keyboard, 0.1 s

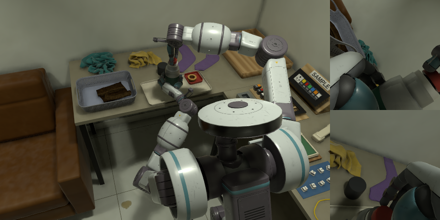R 61 854 1197, 1 100 0, 15 0 99, 42, tips 23 26 154, 31 87 155, 6 88 154. L 62 972 1181, 13 0 99, 99 2 -13, 78, tips 26 -10 154, 31 -108 155, 6 -108 154. Base. Camera 1890, 1 73 68, 100 -2 0

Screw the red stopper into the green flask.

R> q11 z12 thumb -1 -1 0 index 0 2 0 middle 0 2 0 L> x15
